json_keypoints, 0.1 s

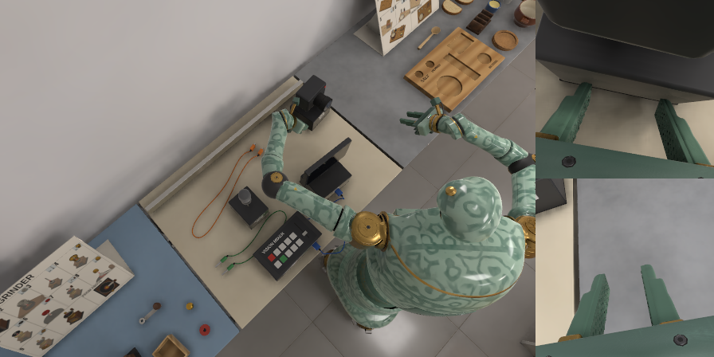R 583 14 971, 53 54 -65, 72 -70 1, 33. L 609 436 870, 44 -35 -83, -62 -79 1, 64. Base. Camera -101 491 2129, 33 5 -94, 5 -100 -4
{"right": {"points": [519.5, -51.2, 1049.6, 564.3, 32.1, 971.1, 602.2, -4.6, 971.5]}, "left": {"points": [556.1, 477.9, 968.9, 582.9, 402.8, 869.9, 634.5, 468.8, 869.3]}, "base": [0.0, 0.0, 0.000]}

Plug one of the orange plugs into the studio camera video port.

{"right": {"points": [519.9, -51.5, 1049.4, 564.6, 31.8, 971.0, 602.5, -4.9, 971.3]}, "left": {"points": [558.8, 475.5, 968.8, 586.2, 399.8, 870.5, 638.1, 465.6, 870.0]}, "base": [-0.1, 0.1, 0.000]}
